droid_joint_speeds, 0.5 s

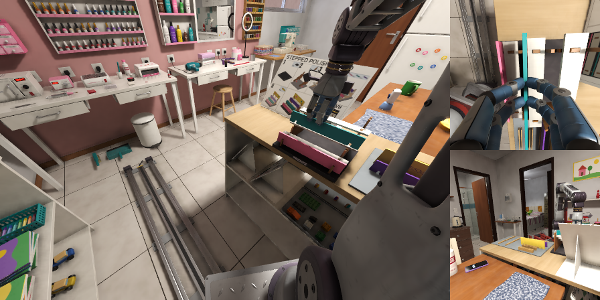R joints 25 11 104 -1 65 33, 754 -207 142, 0 -1 -100, 53 -85 1, 0, tips 18 -7 145, 18 8 146, -18 8 146, -18 -7 146. Torso joints 227. Base. Camera 333 178 407, 75 -11 -66, -14 -99 0

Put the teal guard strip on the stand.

[0.01, 0.01, 0.02, 0.02, -0.02, -0.03, 1.00, 0.000, 0.000, 0.000, 0.000, 0.000, 0.000, 0.000, 0.000, 0.000, 0.000, 0.000, 0.004, 0.000, 0.000, 0.000, 0.000]
